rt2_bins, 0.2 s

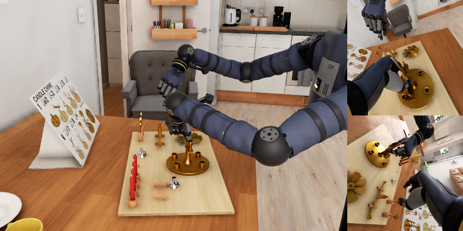R 627 -236 185, 43 3 -90, 9 99 8, 19, tips 15 23 124, 16 70 125, 7 43 75, -10 40 66, -21 39 59. L 544 -38 110, -25 -14 -96, -25 97 -7, 9, tips 20 -30 124, 15 -63 125, 6 -45 63, -10 -43 56, -22 -42 51. Base. Camera 582 1019 592, 1 -94 -35, -100 -1 1

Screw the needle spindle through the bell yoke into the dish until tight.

0 128 128 128 128 128 128 205 128 128 128 128 128 128 128 128 128 128 128 128 128 128 128 128 128 128 128 128 128 223 128 133 129 127 122 129 128 128 128 128 128 128 128 128 128 128 128 128
